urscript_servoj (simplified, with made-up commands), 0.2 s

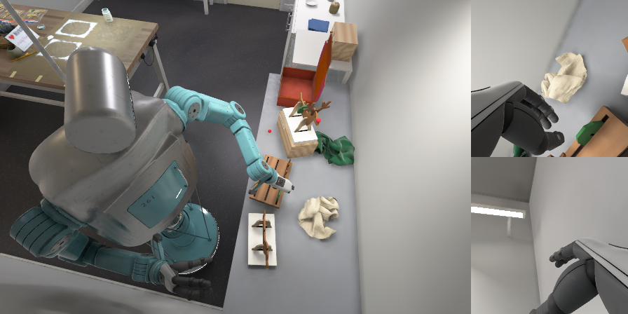R joints -16 11 -19 133 -157 -9 -156, 389 -89 429, 72 69 4, 39 -45 80, 96, tips 15 -12 123, 21 106 124, 4 106 125. L joints 8 46 -29 115 0 -82 47, 410 369 131, -5 33 -94, -97 -24 -4, 16, tips 15 -31 124, 21 -62 125, 4 -62 126. Torso joints 440. Base. Camera 472 -92 1108, -28 42 -86, 82 58 1
right: servoj([-0.2727, 0.1893, -0.3257, 2.3232, -2.7391, -0.1604, -2.7283])
right: rq_move(0)
right: set_thumb([0.015, -0.012, 0.123])
right: set_index([0.021, 0.106, 0.124])
right: set_middle([0.004, 0.106, 0.125])
left: servoj([0.1372, 0.7971, -0.5043, 2.0008, 0.0050, -1.4245, 0.8228])
left: rq_move(213)
left: set_thumb([0.015, -0.031, 0.124])
left: set_index([0.021, -0.062, 0.125])
left: set_middle([0.004, -0.062, 0.126])
set_torso([0.440])
set_base([0.000, 0.000, 0.0000])

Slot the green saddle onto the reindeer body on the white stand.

left: servoj([0.1179, 0.7711, -0.5386, 1.8994, -0.0761, -1.3320, 0.8366])
left: set_thumb([0.015, -0.032, 0.124])
set_base([0.000, 0.000, -0.0001])
